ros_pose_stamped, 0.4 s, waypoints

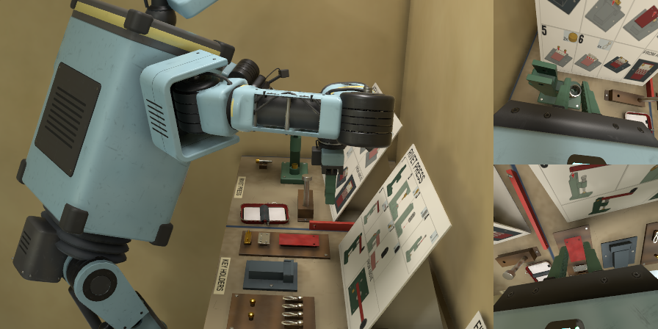R 369 -280 141, 1 0 -100, -60 -80 0, 30. L 571 127 159, 57 -42 -71, -59 -81 0, 20. Base. Camera -609 -1431 781, 51 78 -35, 84 -54 1
right_pose: {position: {x: 0.3694, y: -0.2801, z: 0.1411}, orientation: {x: -0.948, y: 0.317, z: -0.003, w: 0.000}}
right_gripper: {position: 0.0300}
left_pose: {position: {x: 0.5706, y: 0.1272, z: 0.1593}, orientation: {x: 0.879, y: -0.287, z: 0.362, w: 0.121}}
left_gripper: {position: 0.0200}
base: {forward: 0.0000, left: 0.0000, turn_left: 0.000}

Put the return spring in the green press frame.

right_pose: {position: {x: 0.3694, y: -0.2808, z: 0.1413}, orientation: {x: -0.948, y: 0.317, z: -0.003, w: 0.000}}
left_pose: {position: {x: 0.5706, y: 0.1272, z: 0.1513}, orientation: {x: 0.879, y: -0.287, z: 0.362, w: 0.121}}
left_gripper: {position: 0.0003}
base: {forward: 0.0004, left: 0.0000, turn_left: 0.000}
